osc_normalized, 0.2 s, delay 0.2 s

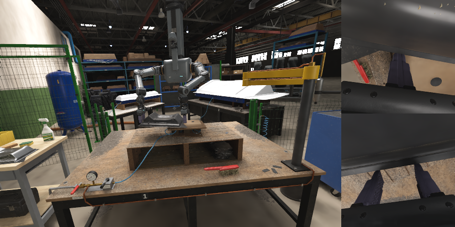R 561 -257 1120, -1 -4 -100, 100 3 -1, 60. L 550 176 1117, 0 4 -100, -100 -4 0, 0. Base. Camera 1780 424 1507, -93 -29 -24, -28 96 -6

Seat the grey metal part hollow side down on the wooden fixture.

[0.000, 0.000, 0.000, 0.000, 0.000, 0.000, -0.28, 0.000, 0.000, 0.000, 0.000, 0.000, 0.000, 1.00, -0.016, 0.009, 0.012]
